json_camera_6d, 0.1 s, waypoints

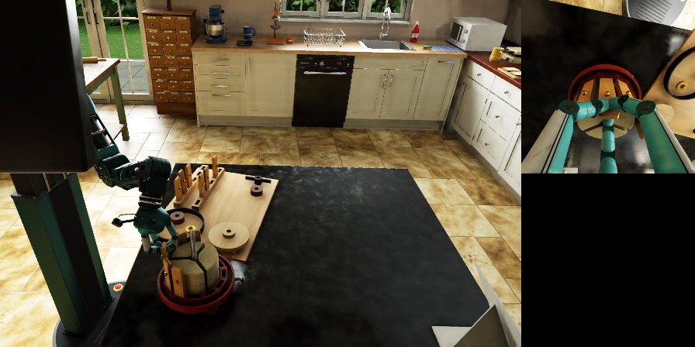R -288 217 1096, 8 81 58, 37 -56 74, 5, tips 0 -6 148, 6 4 148, -16 9 153. Base. Camera 952, 2 -85 -53
{"arm": {"position": [-0.288, 0.217, 1.096], "rotation": [-0.924, -0.159, 0.348, 0.374, -0.559, 0.740], "gripper": 0.005, "thumb": [0.000, -0.006, 0.148], "index": [0.006, 0.004, 0.148], "middle": [-0.016, 0.009, 0.153]}, "base": [0.000, 0.000, 0.000]}

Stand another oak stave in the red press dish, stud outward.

{"arm": {"position": [-0.288, 0.225, 1.100], "rotation": [-0.924, -0.156, 0.348, 0.373, -0.557, 0.742], "gripper": 0.024, "thumb": [0.000, 0.013, 0.135], "index": [-0.019, -0.011, 0.125], "middle": [0.022, -0.012, 0.121]}, "base": [0.000, 0.000, 0.000]}
